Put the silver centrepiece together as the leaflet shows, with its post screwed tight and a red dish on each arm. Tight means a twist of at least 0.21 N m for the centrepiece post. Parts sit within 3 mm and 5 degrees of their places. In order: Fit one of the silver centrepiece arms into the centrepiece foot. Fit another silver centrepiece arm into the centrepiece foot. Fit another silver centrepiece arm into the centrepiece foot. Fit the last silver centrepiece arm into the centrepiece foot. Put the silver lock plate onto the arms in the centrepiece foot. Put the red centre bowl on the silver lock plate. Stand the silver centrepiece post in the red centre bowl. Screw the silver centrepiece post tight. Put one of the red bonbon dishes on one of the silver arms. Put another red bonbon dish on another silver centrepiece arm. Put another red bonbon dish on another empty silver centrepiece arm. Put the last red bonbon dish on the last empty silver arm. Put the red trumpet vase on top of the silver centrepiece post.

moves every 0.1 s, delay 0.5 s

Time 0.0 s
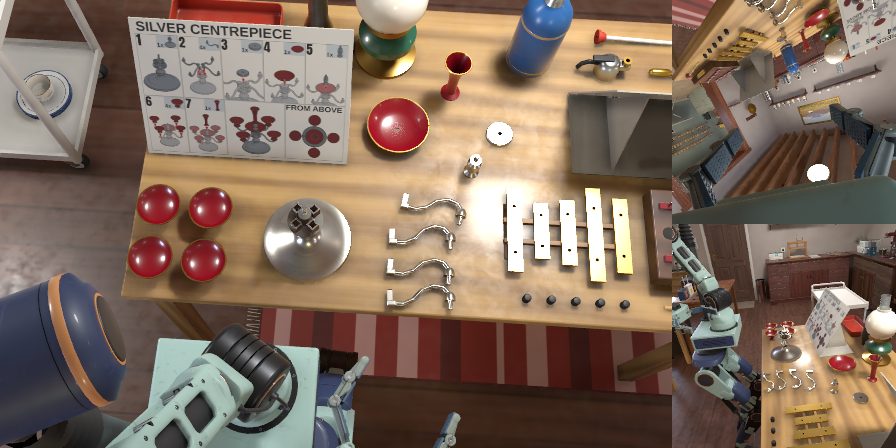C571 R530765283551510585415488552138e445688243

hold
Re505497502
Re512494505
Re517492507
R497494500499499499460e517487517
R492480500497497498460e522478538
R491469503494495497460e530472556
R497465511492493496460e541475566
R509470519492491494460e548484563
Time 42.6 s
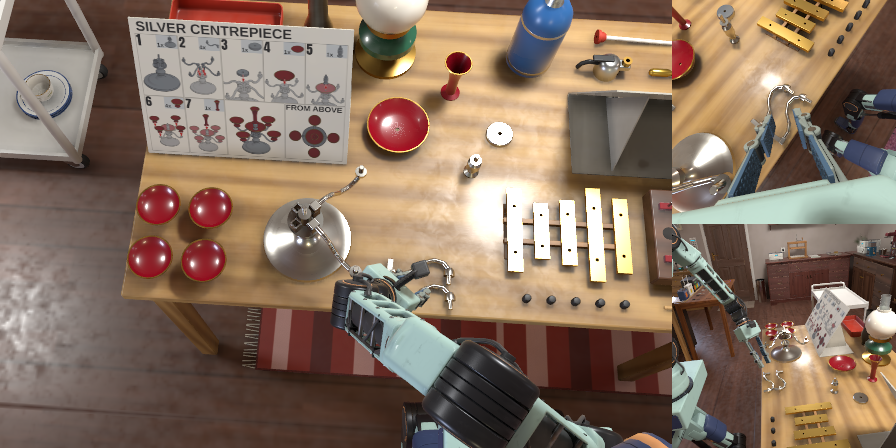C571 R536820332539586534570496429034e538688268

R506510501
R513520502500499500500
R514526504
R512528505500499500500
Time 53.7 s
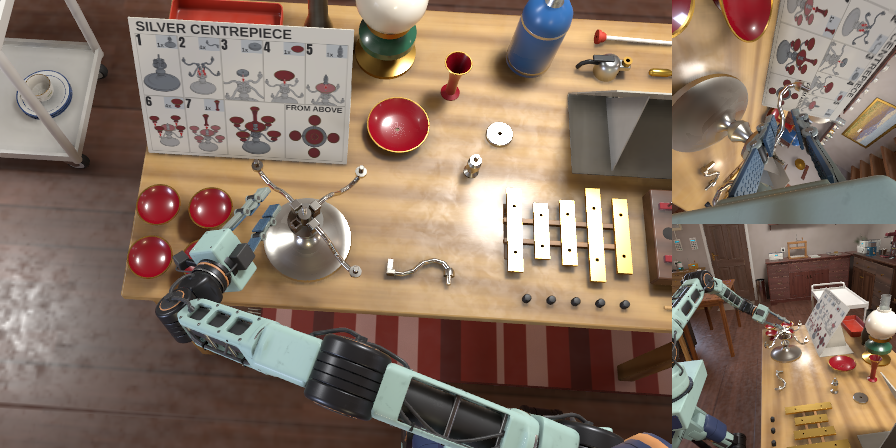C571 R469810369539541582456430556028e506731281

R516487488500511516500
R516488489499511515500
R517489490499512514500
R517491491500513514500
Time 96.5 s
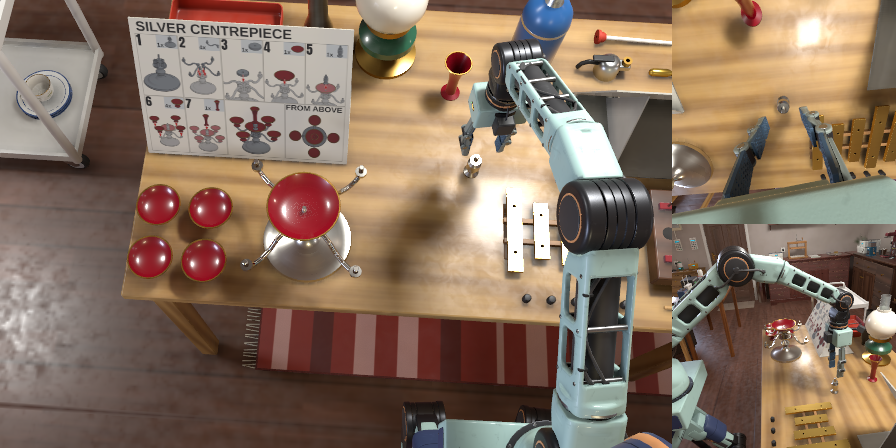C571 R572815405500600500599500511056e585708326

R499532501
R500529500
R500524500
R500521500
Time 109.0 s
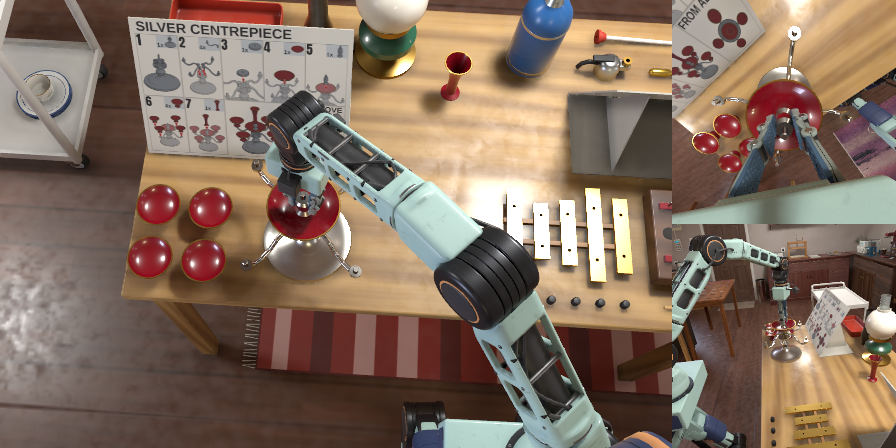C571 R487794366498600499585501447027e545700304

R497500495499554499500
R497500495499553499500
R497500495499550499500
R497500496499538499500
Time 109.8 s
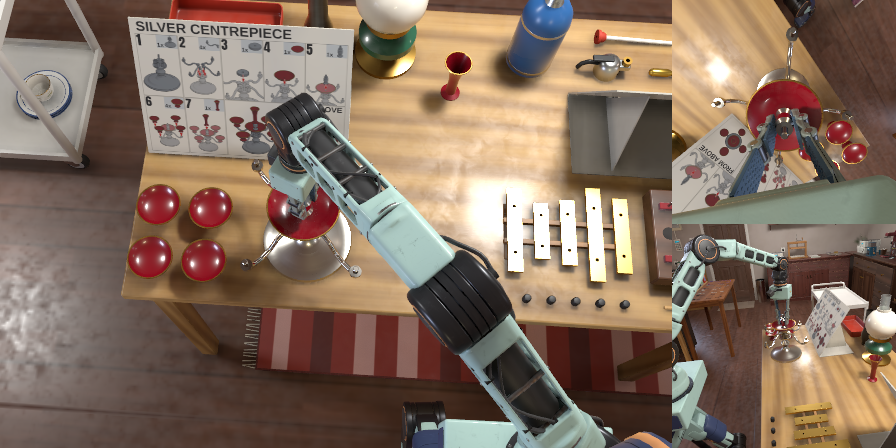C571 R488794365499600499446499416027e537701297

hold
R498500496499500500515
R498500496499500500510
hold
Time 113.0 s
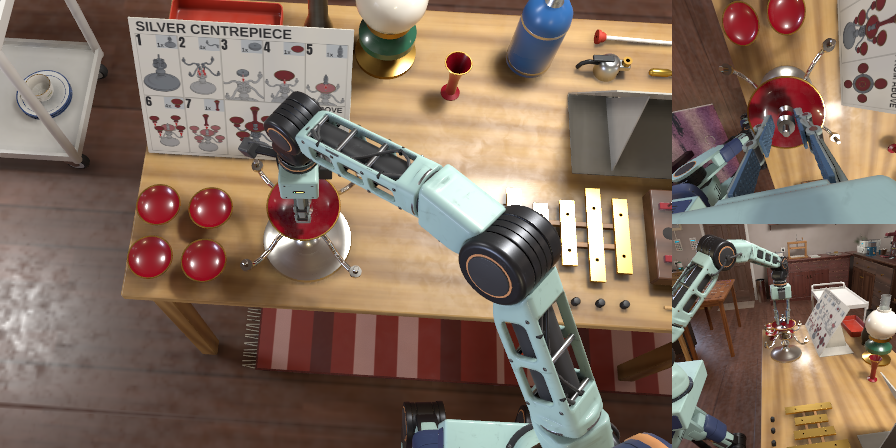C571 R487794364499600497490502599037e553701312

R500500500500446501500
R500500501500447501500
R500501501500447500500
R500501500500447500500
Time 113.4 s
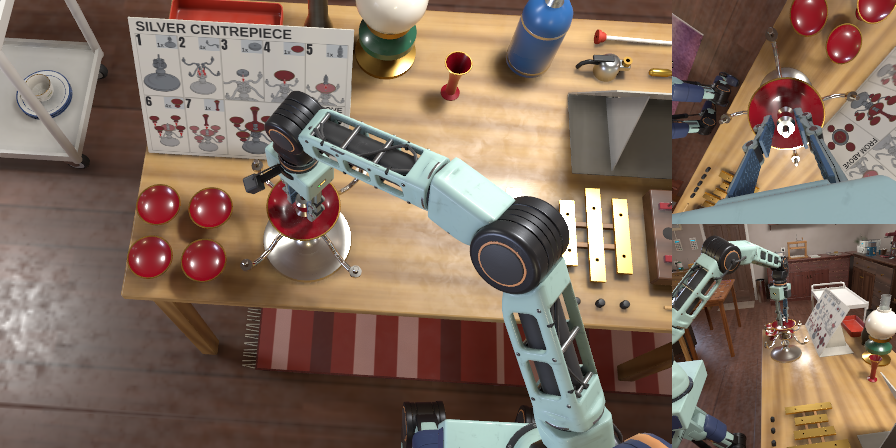C571 R487794364499600498422501562037e557703315

R500500500499446501500
R500500500499454501500
R500500501500467501500
R500500499500481500500
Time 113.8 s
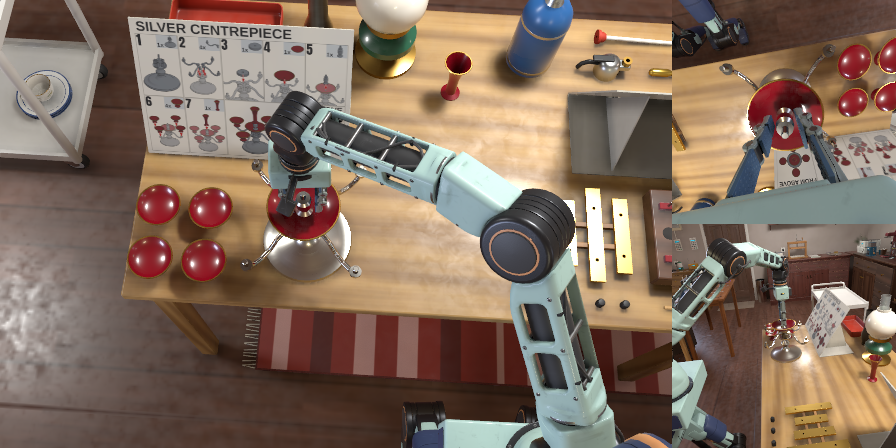C571 R487794364499600498401499486037e560705319

R500500500500492500500
R500500500
hold
hold
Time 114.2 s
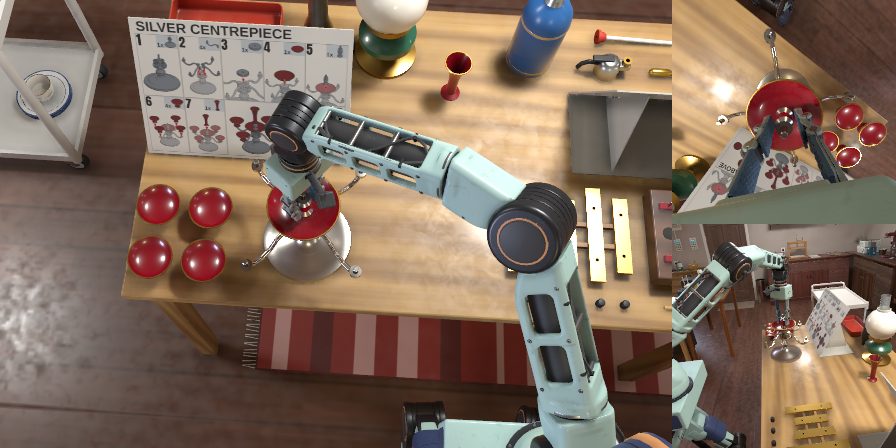C571 R487794364499600498435498424037e563709323

R500501501500500500494
R499501501500500500477
hold
hold
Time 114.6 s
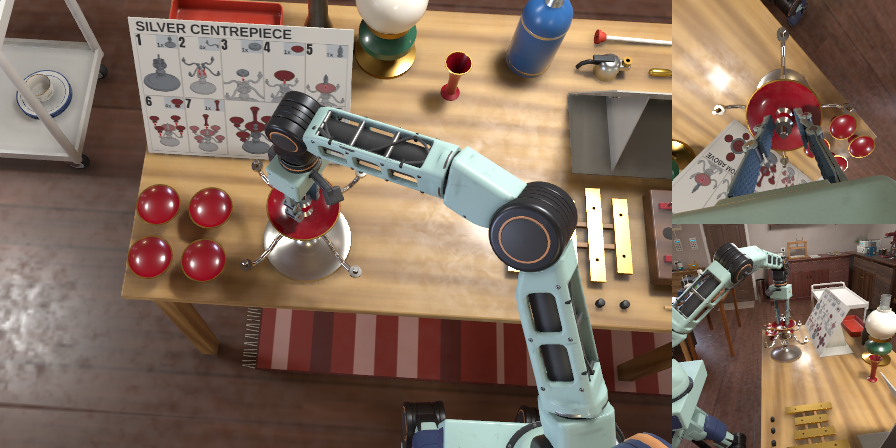C571 R487794364499600498445498417037e563709324

hold
R500500500500504500500
R500500500500522500500
R500500499500542500500
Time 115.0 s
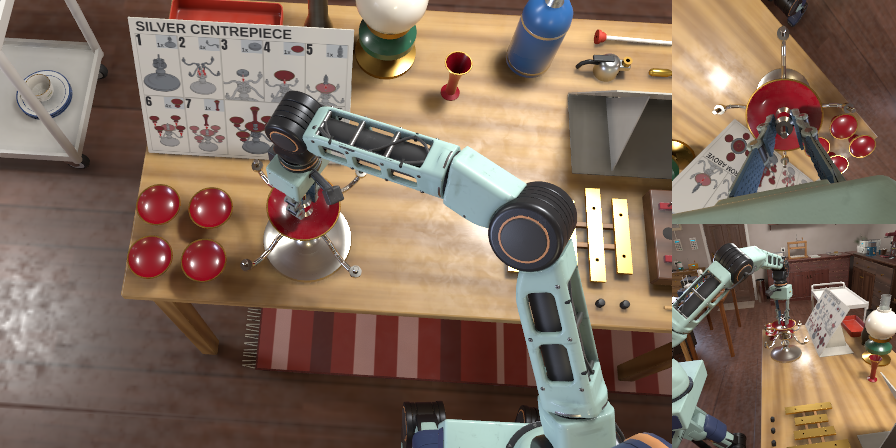C571 R487794365499600498445498417027e563709324

R499500499500551499500
R499500499500553499500e493495494
R500500499500553499500
R500501499500554498500
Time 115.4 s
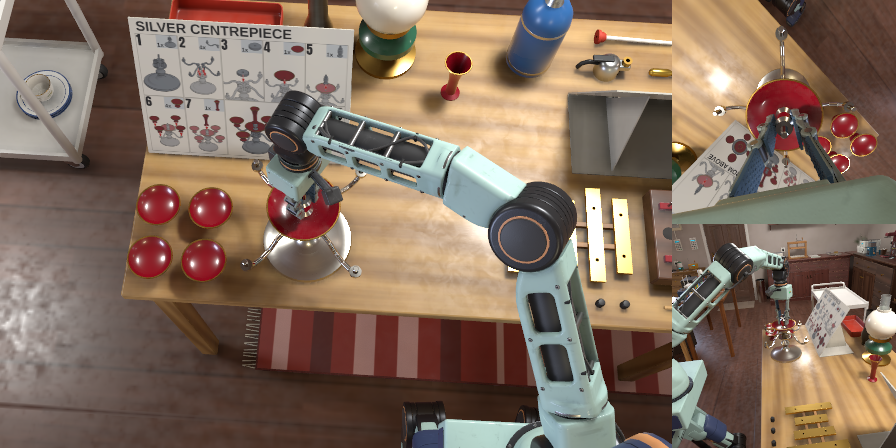C571 R487794365499600498439498420027e563709324

R500501499500554498500
R500500499500553498500
R500500499500553498500
R500501499500554498500
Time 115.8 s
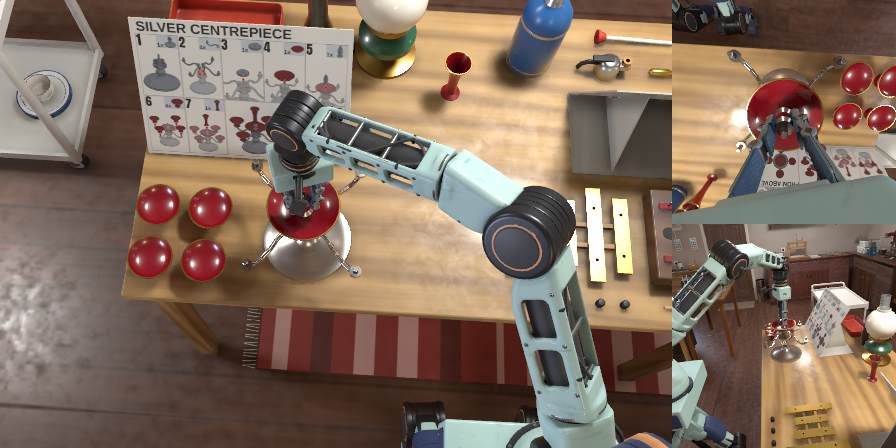C571 R487794364498600497401498484027e561707321

R501501499499553498500
R501501498499553498500
R501501498499553498500
R501501498499553498500
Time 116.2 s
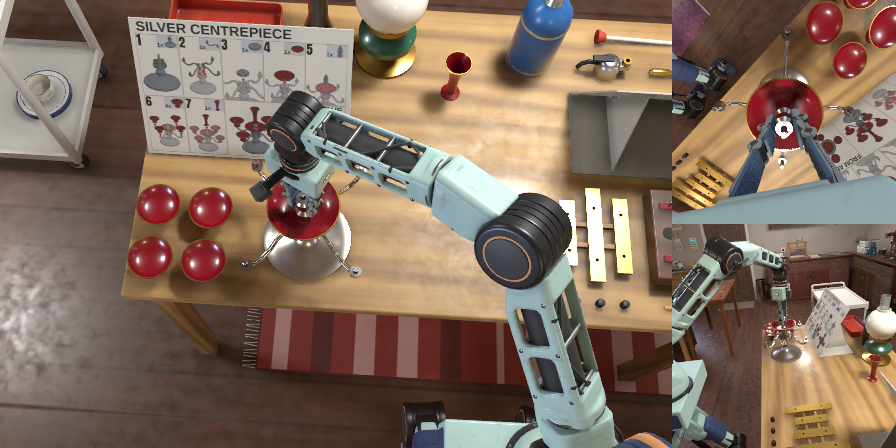C571 R487794365498600498420499560027e558704317

R501501498499553498500
R501501497498554498500
R501501497498553499500
R501501496499553499500
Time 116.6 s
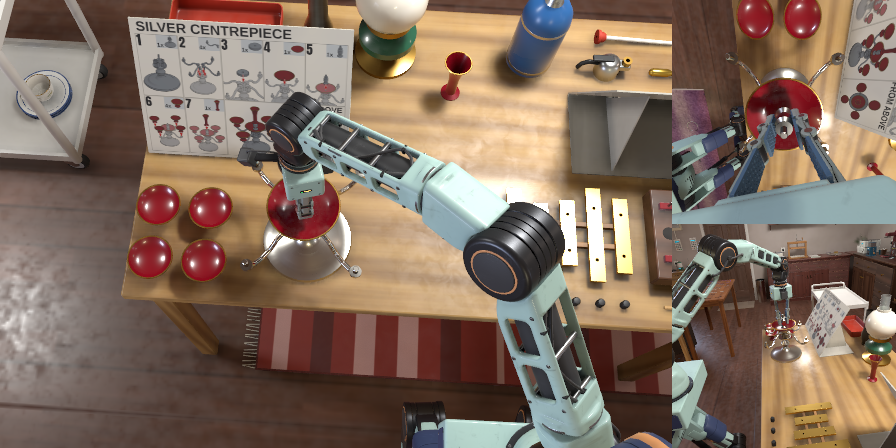C571 R487794365498600499488501599026e554701313

R500501496499553499500
R500501496499554499500
R500501496499554498500
R500501496499553498500
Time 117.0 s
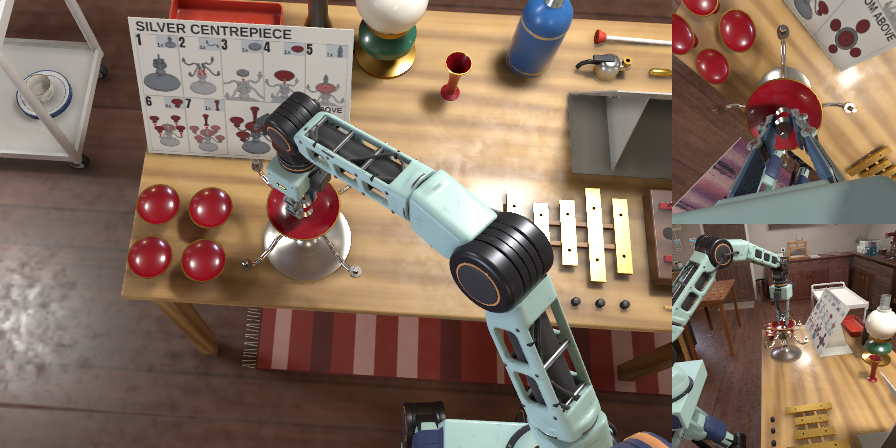C571 R487794365499600499564502577026e550701309

R499501495499553498500
R499501495499553498500
R499501495499553498500
R498501495499554499500
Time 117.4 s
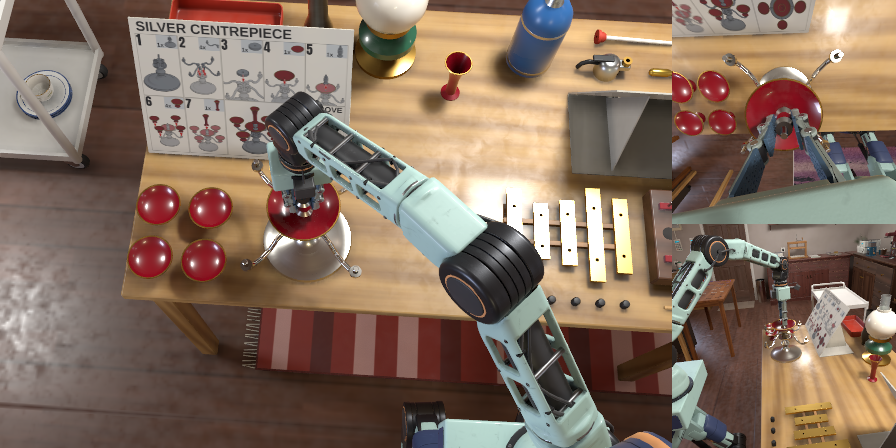C571 R487794365498600499600502507026e547700306

R498501495499553499500
R498501495499552498500
R498501496499553498500
R498502496499554499500
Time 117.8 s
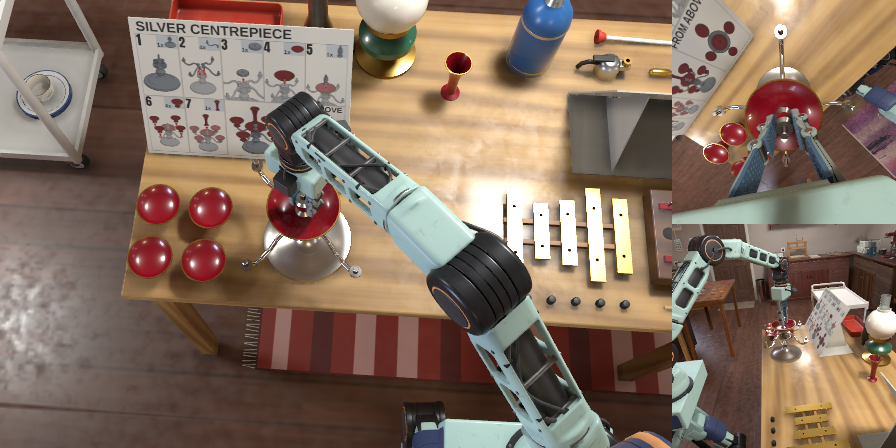C571 R487795366499600499575500434026e543700302

R498502496499554499500
R498502496499551499500
R498502496499539499500
R498502496499526499500
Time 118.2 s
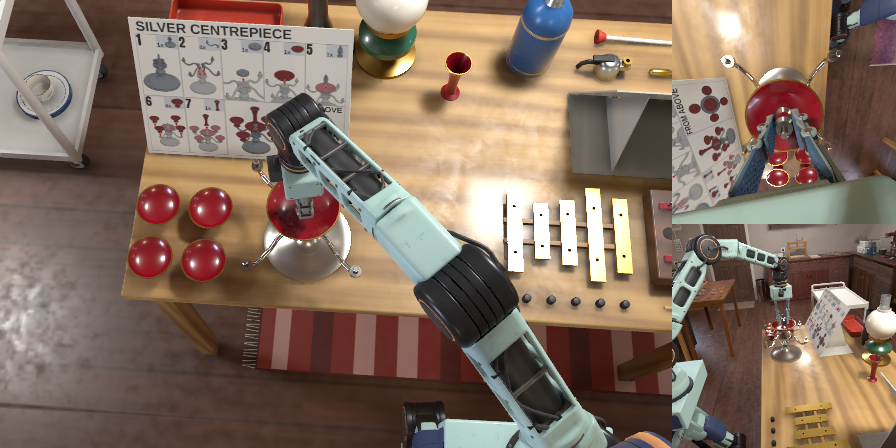C571 R487795365499600499505499400026e539700299

R498502496499513500500
R498502496499504500500
hold
hold
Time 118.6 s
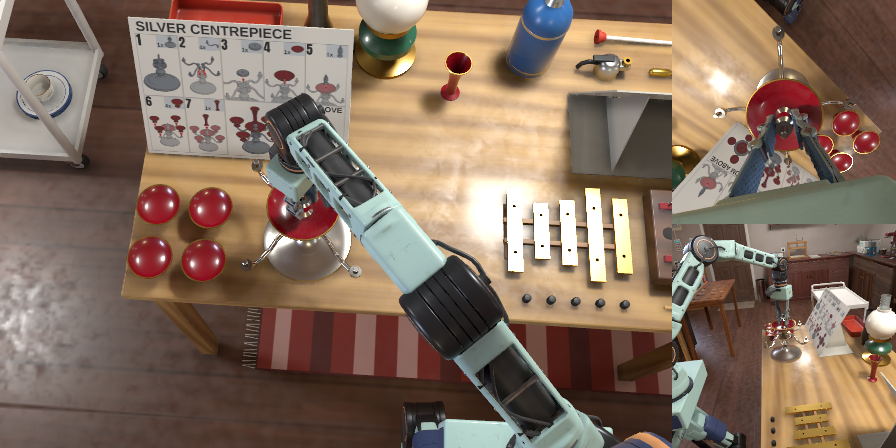C571 R487795365499600499433498425026e535701296

R498502496499499500514
R498502496499499500510
hold
hold
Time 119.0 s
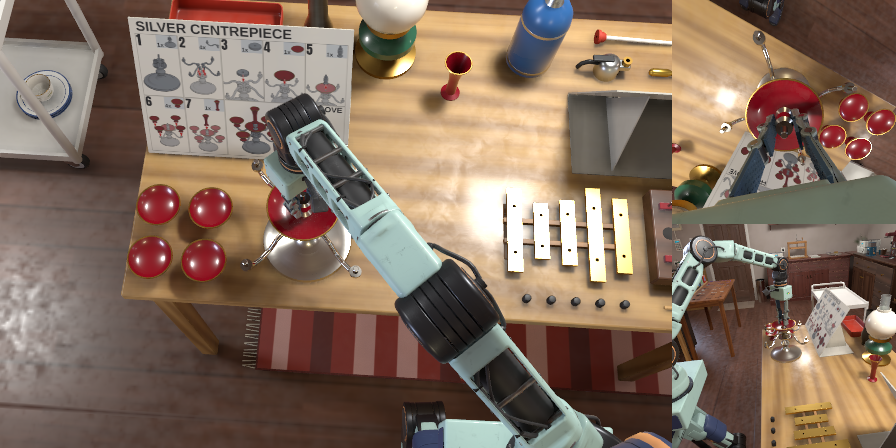C571 R487795365499600499421498439027e534702295

R500500500499488500500
R500500500500466500500
R500500501500451501500
R500500501499446502500
R499500501499447502500
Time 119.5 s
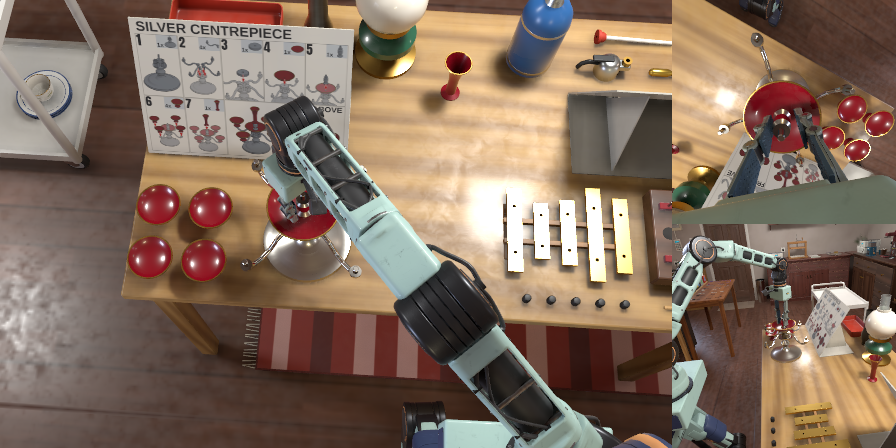C571 R487795364499600498421498438037e533702295

R500499500500447501500
R500499500500447501500
R501500500500446501500
R501500501500447501500
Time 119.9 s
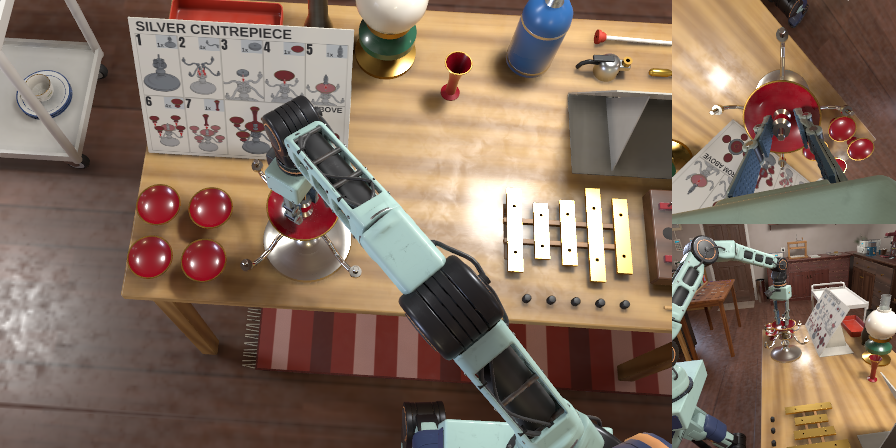C571 R487795364500600498454498411037e535701296

R500500500499447501500
R500500501499447501500
R501500501500447501500
R501500500500446501500
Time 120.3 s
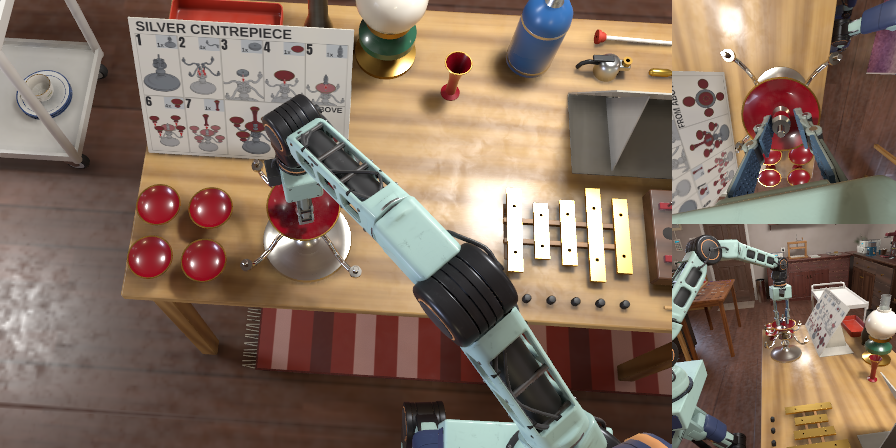C571 R487795364499600498532498405037e539700300

R500500500500446501500
R500500500499446501500
R500500500499446501500
R500500500500447501500
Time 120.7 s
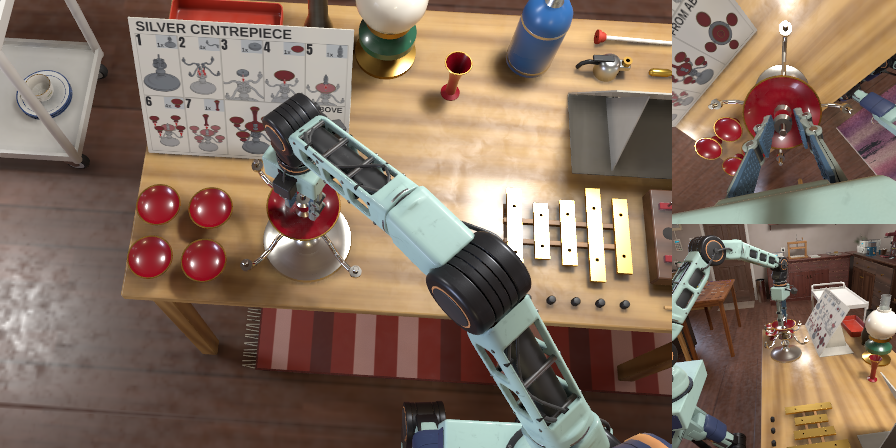C571 R487795364499600498590500457037e543700303

R500500500500447501500
R500499500500446501500
R500499501499447501500
R500500500499446501500
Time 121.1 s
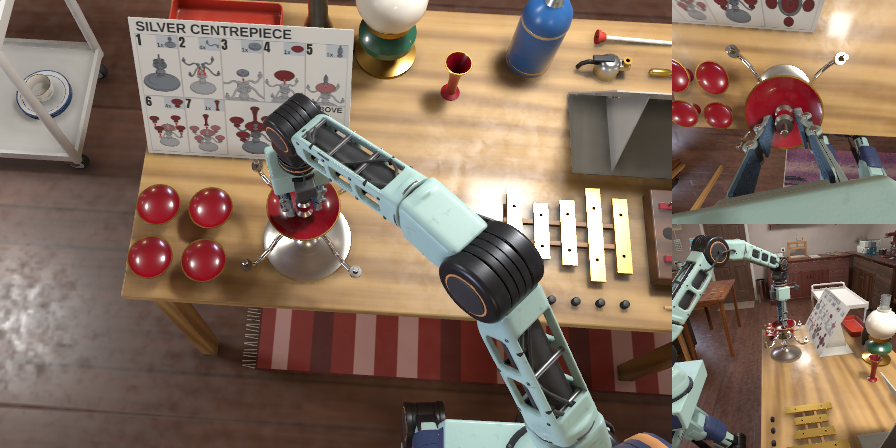C571 R487795364499600498593502536037e547700307

R500501501500446501500
R500500500500446501500
R500500500500447501500
R500500500500448501500
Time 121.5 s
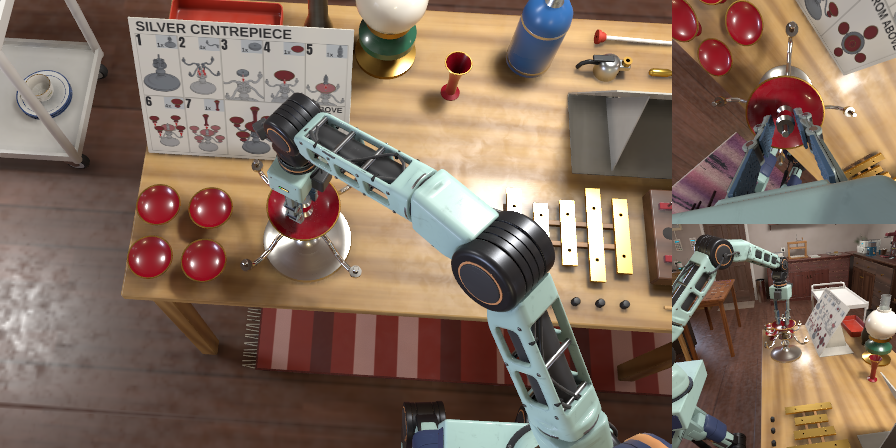C571 R487794364499600498539502592037e551701310

R501500500500447500500
R501500501500447500500
R500500501500446501500
R500500500499446501500
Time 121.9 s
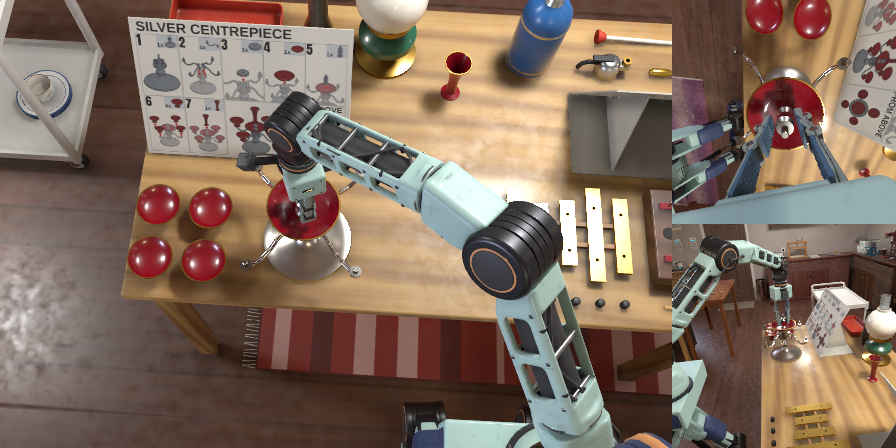C571 R487794364499600498460502592037e555703314

R500500500499446501500
R500500500500446501500
R501500500500446501500
R500500500500453501500
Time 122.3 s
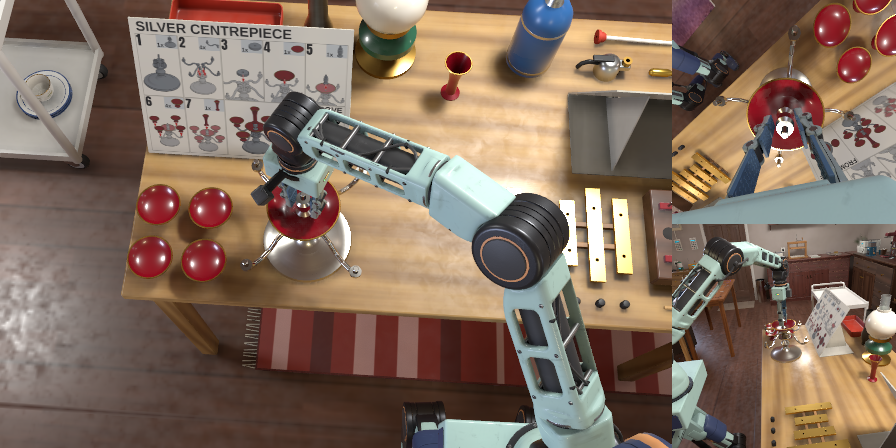C571 R487794364500600498407500536037e558705317

R500500501500467501500
R500500500499481500500
R500500500
R499500500500499500500
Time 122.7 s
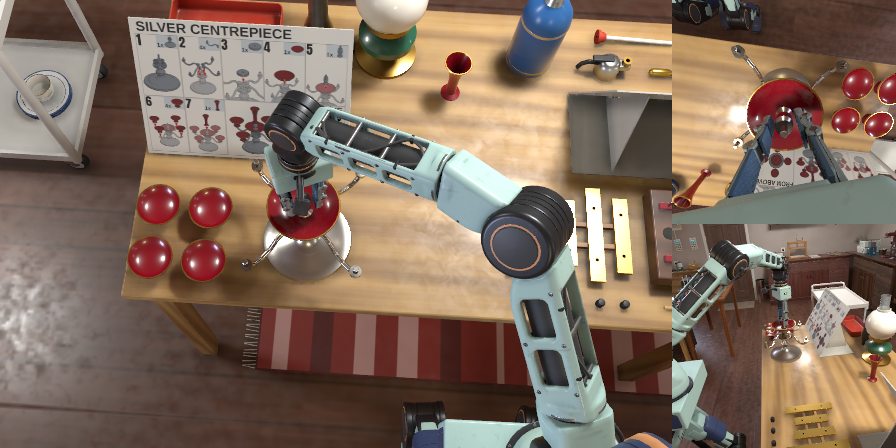C571 R487794365499600498410499457037e561707321

hold
hold
R500501500500500500494
R500502500500500500477
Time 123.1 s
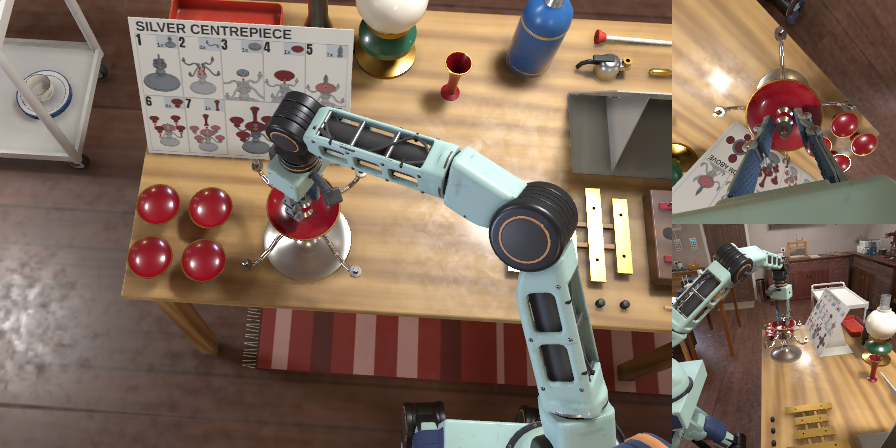C571 R487794364499600498444498417037e563709324

hold
hold
hold
R500501499500504500500
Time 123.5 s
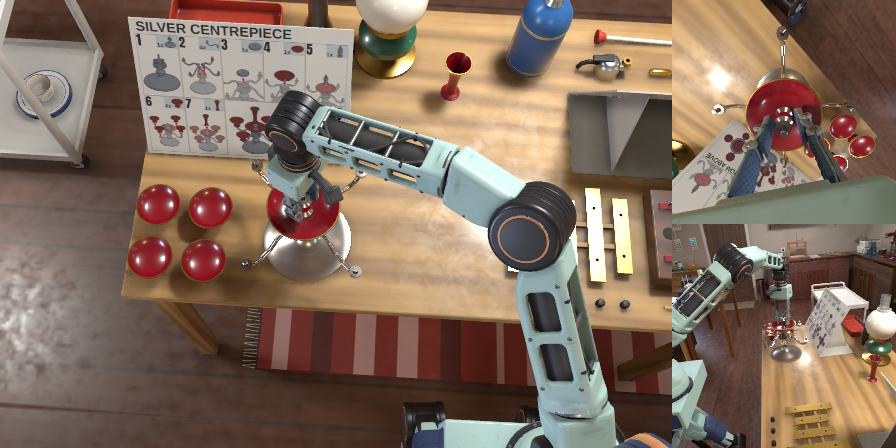C571 R487794364499600498445498417037e563710324

R500501499500522500500
R500501499500542499500
R500501499500552499500e494495494
R500501499500554499500
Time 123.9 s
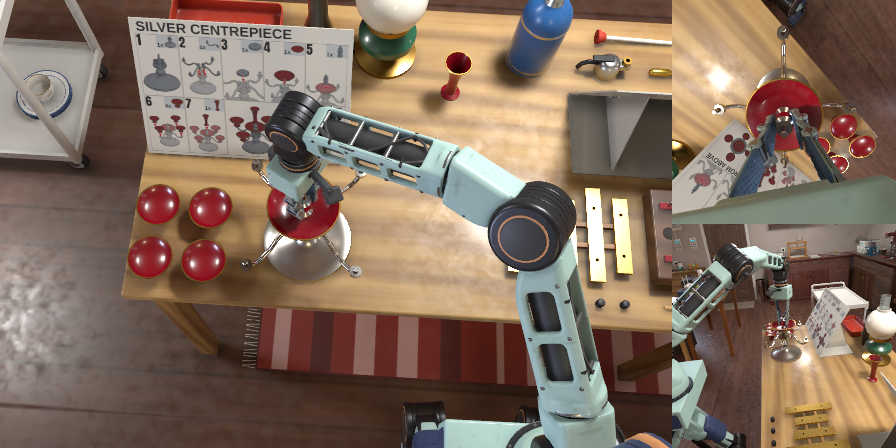C571 R487794365499600498445498417027e563710324

R500501499500554499500
R500501499500554498500
R500501499500554498500
R500501499500554498500
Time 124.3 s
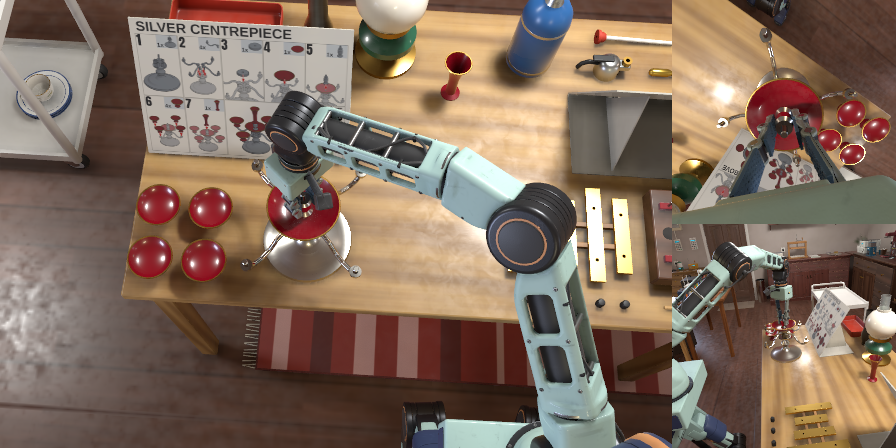C571 R487794365499600498421498438027e562708322

R500501499500553498500
R500501498499553498500
R500501498499553498500
R500501498499553498500
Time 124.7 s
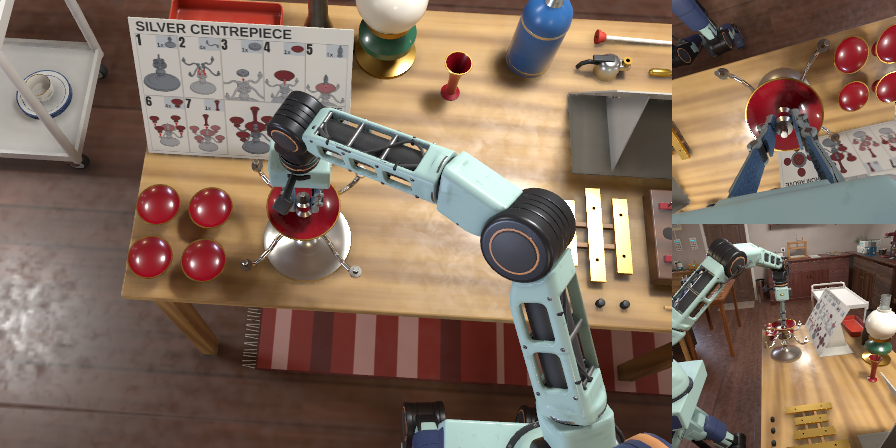C571 R487794365498600498401498514027e560705319

R500501498499553498500
R500501498499553498500
R500501498499554498500
R500501497499553499500
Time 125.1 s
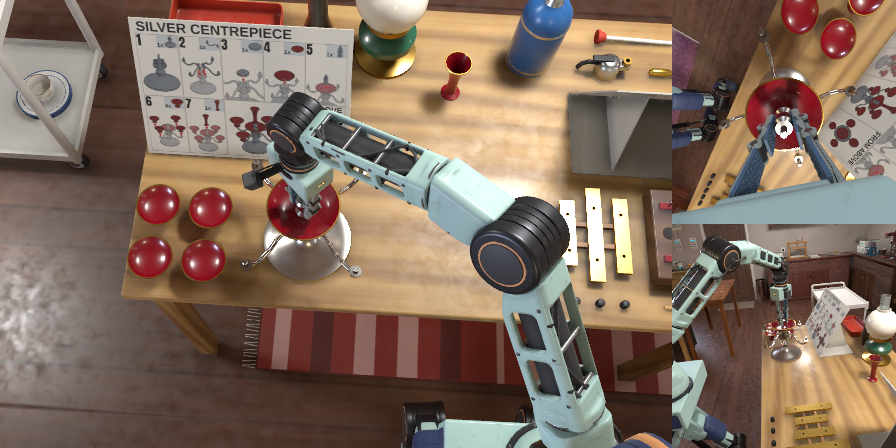C571 R487795365498600499442500581027e556703315

R500501497499554499500
R500501497499554499500
R500501497499553499500
R499501496499553499500
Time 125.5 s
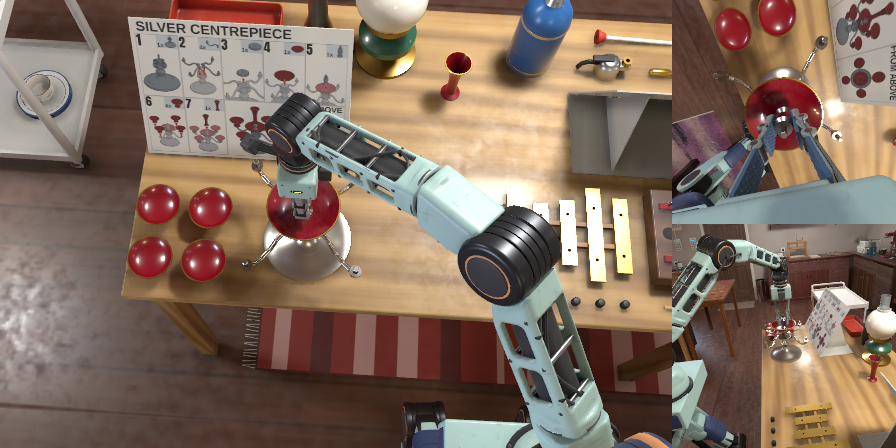C571 R487795365499600499518501598027e552701311

R499501496499553499500
R499501496499554498500
R499501496499553498500
R499501496499553498500
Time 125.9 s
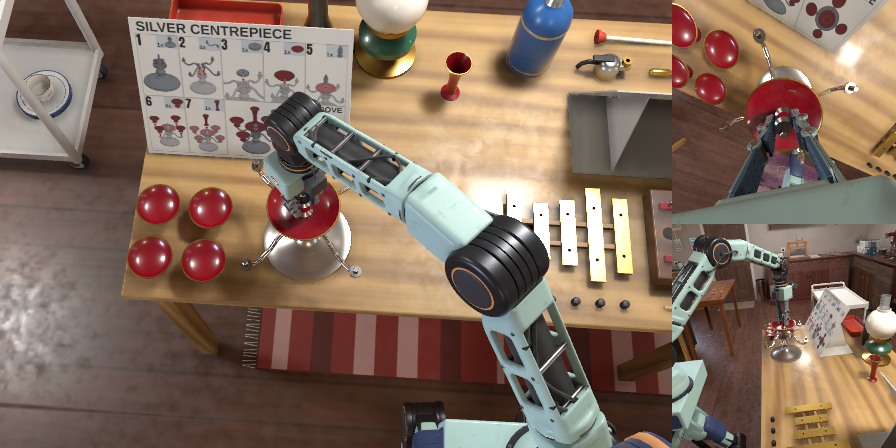C571 R487795365499600499584502554027e548700307

R499501496499553498500
R498501496499553498500
R498501496499553498500
R498501496499553498500
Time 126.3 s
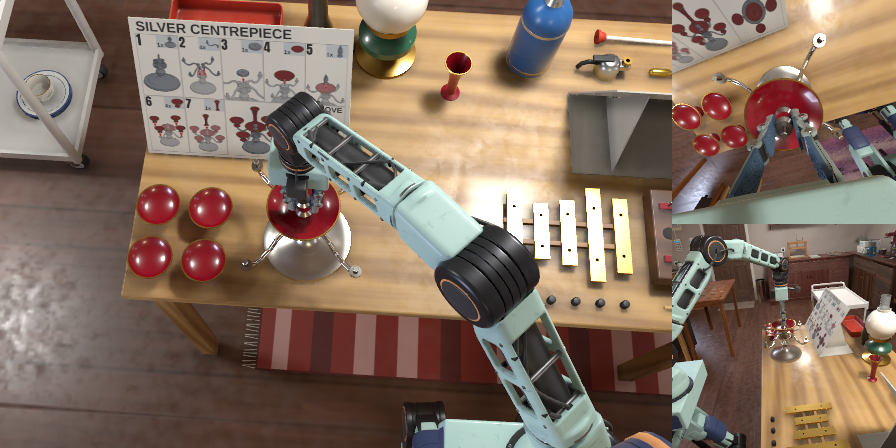C571 R487795365498600498598501478027e545700304

R498502496499553498500
R498502496499554499500
R498502496499553499500
R498502496499551499500
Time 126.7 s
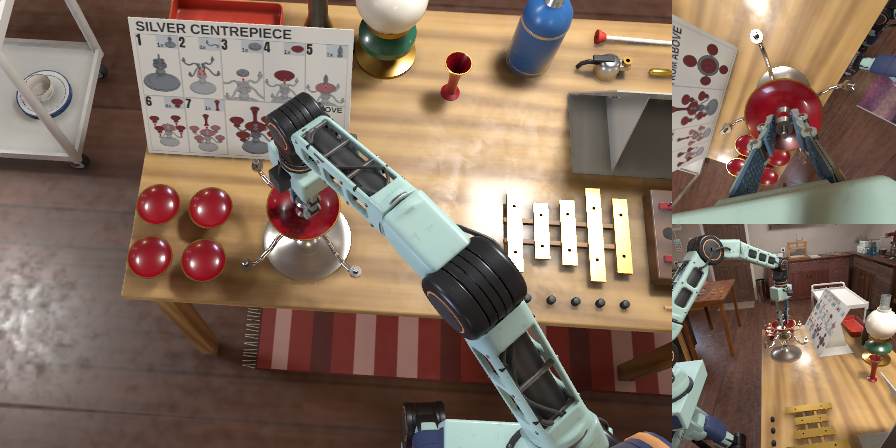C571 R487795365498600499552500414027e541700301

R498502496499540499500
R498502496499527499500
R498502496499513499500
hold
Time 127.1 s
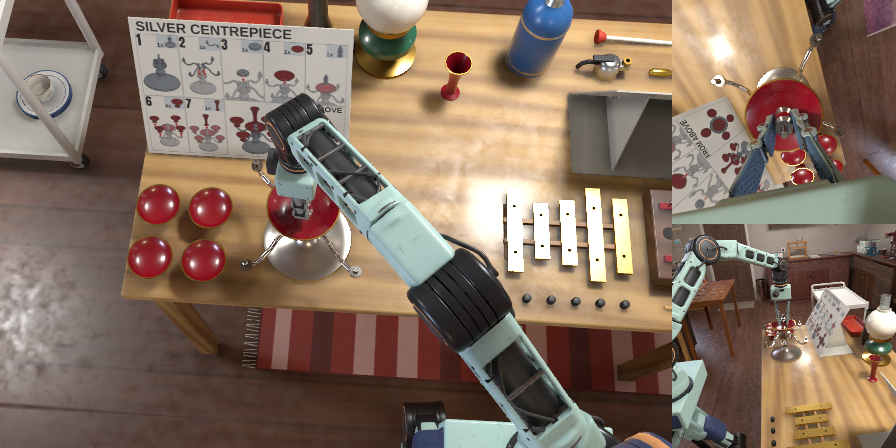C571 R487795365499600499474499403027e537701297

hold
R498502496499500500515
R498502496499500500510
hold
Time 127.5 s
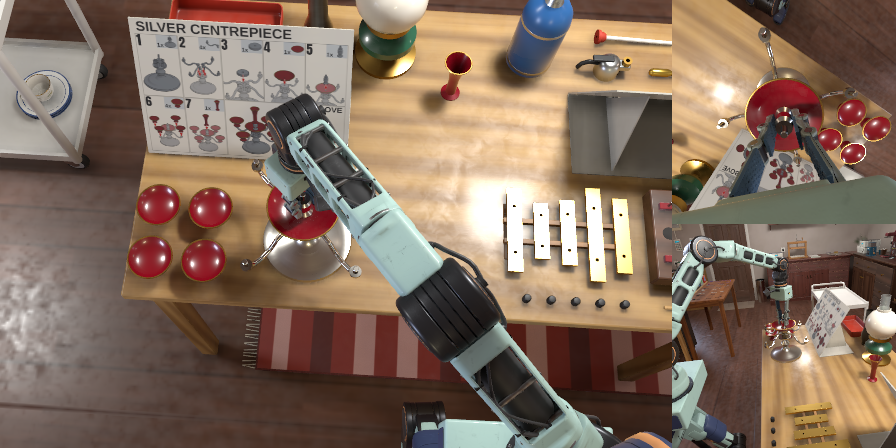C571 R487795365499600499424498435027e534702295

R499500499500499499500
R500500500500495500500
R500500500500477501500
R500499501500458501500
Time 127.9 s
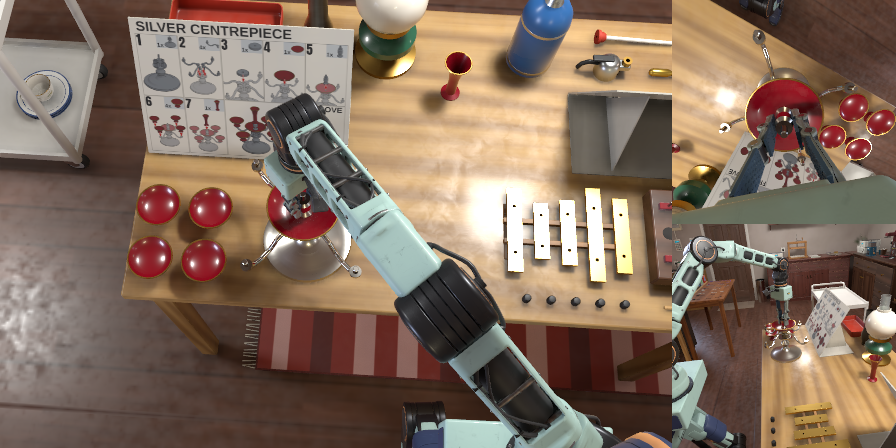C571 R487795365499600498421498439028e533702295

R499499501500449501500
R500500500500446501500
R500500500499446501500
R500500500499446501500
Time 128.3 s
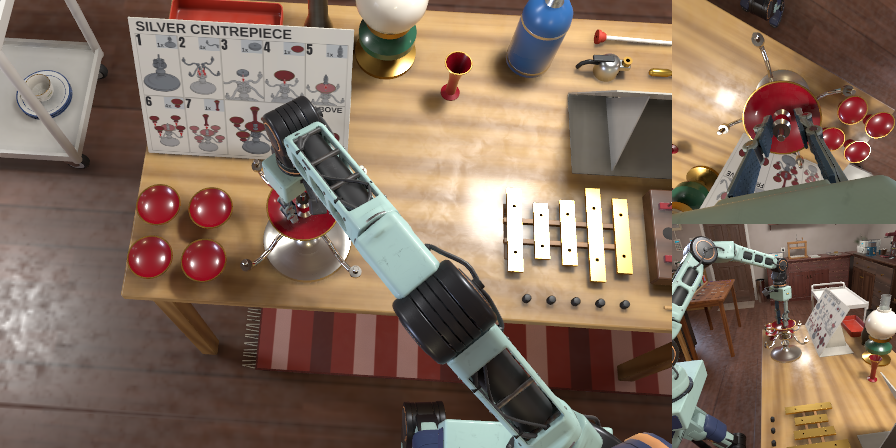C571 R487796364499600498423498436037e533702295

R500500500500447501500
R501499500500447501500
R500499501500447501500
R500500501499446501500
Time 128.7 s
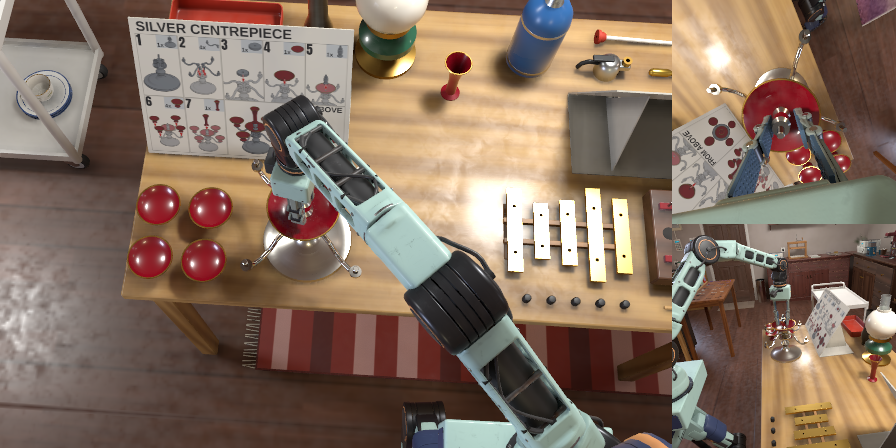C571 R487795364499600498482498402037e537701298

R500500500499447501500
R500500500499447501500
R500500500500447501500
R501500501500446501500
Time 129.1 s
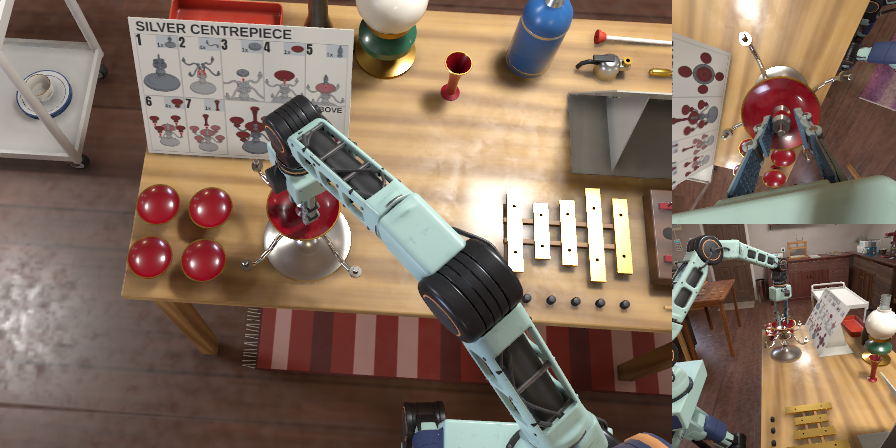C571 R487795364499600498559499419037e541700301

R501500500500446501500
R500500501499447501500
R500500500499446501500
R500500500500447501500
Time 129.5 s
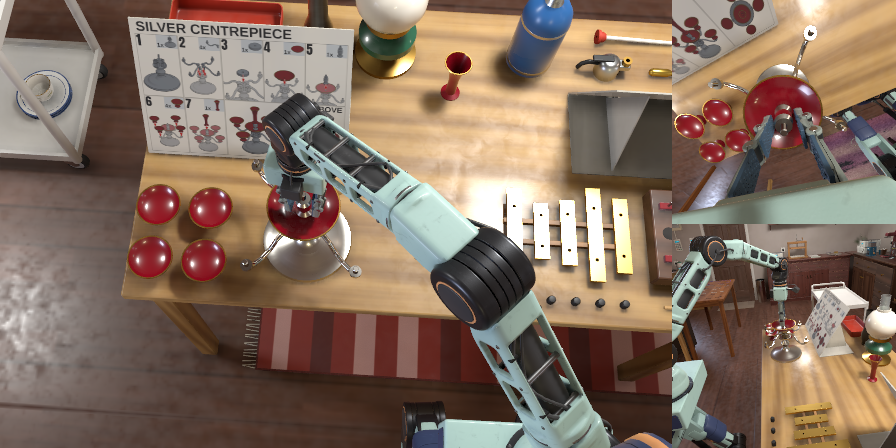C571 R487795364499600498599500486037e545700305

R500500500500447501500
R500500500500447501500
R501500501500447501500
R500500500499447501500
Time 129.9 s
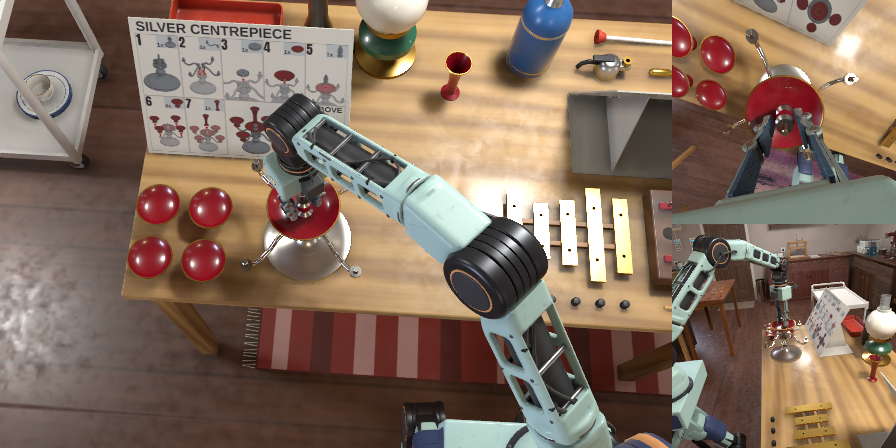C571 R487795364499600498578502562037e549701308

R500500500499447500500
R500500501500446501500
R500500500500446501500
R500500500500447501500
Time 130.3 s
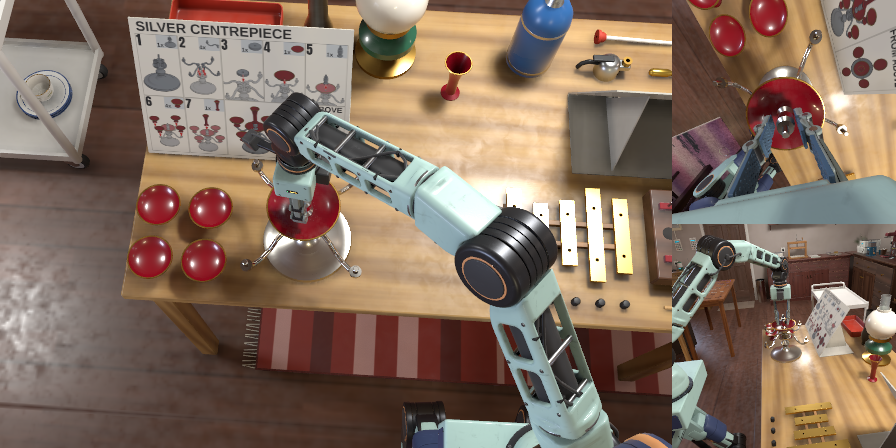C571 R487795364499600498510502600037e552701311

R500500500500446501500
R500500500500446501500
R500500500499447501500
R500500500499446501500
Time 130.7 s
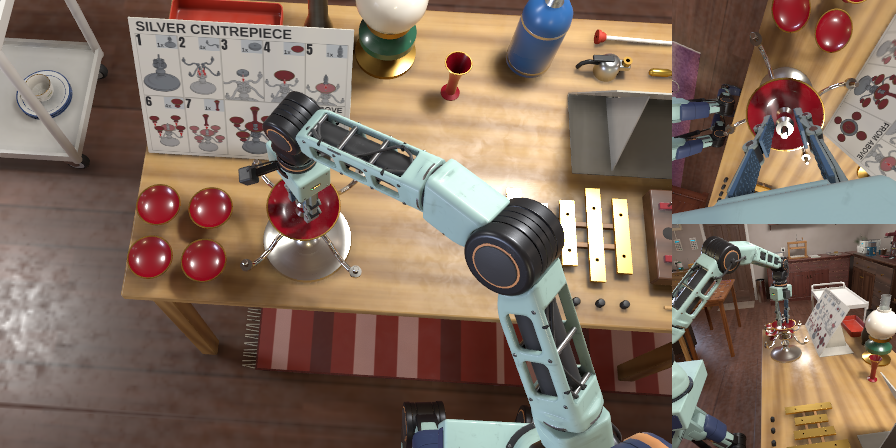C571 R487795365499600498435501576037e556703315

R500500500500446501500
R500500500500449501500
R500500500500460500500
R500500500500474500500
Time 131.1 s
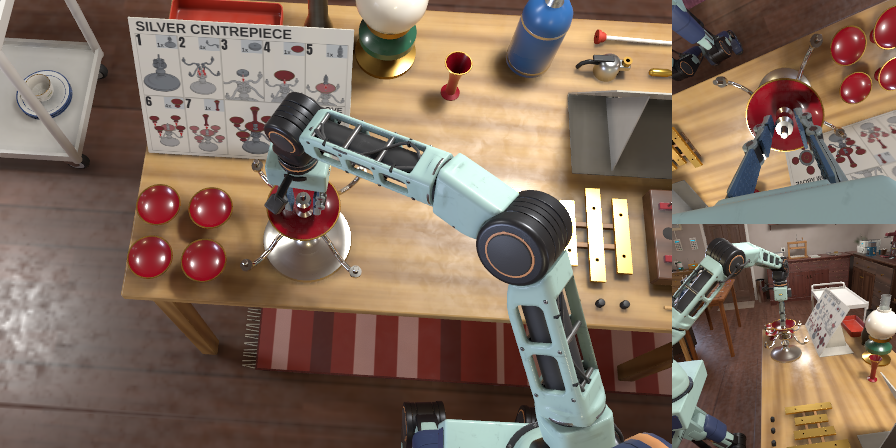C571 R487794364499600498400499506037e559705319

R500500500500487500500
hold
R500500500500500500500
hold
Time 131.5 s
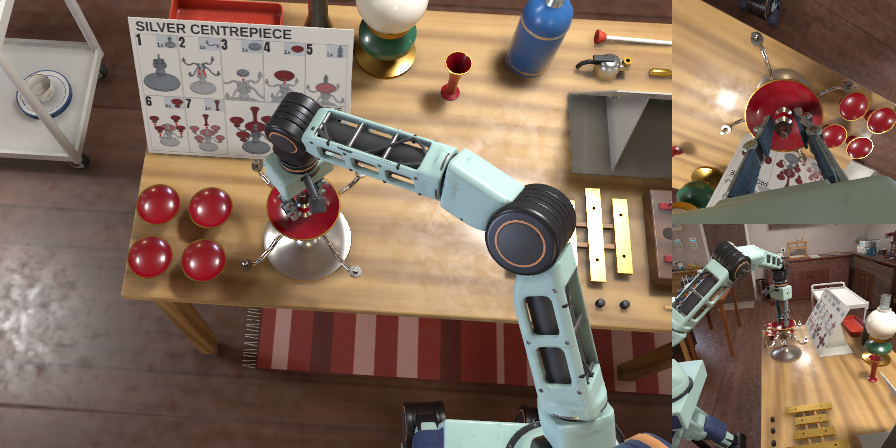C571 R487794364499600498426498433037e562709323

R500500500500500500494
R501501501
R501502501500500500477
hold
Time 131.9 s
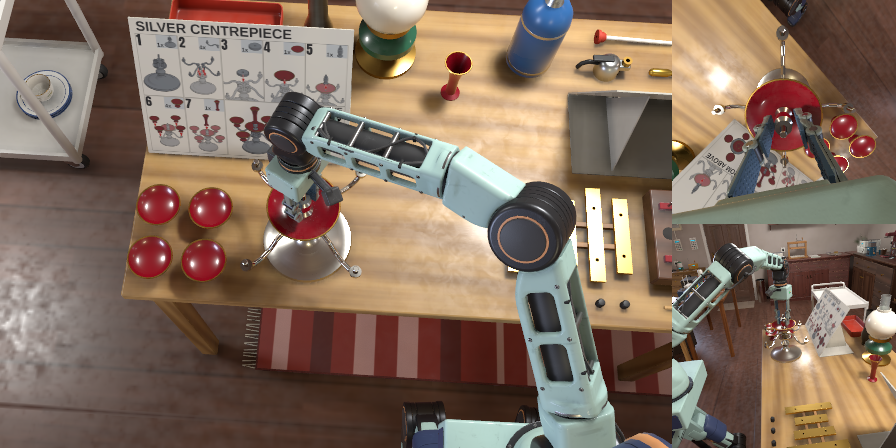C571 R487794364499600498445498417037e563710324

hold
hold
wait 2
R500500500500504500500
R499500500500523500500
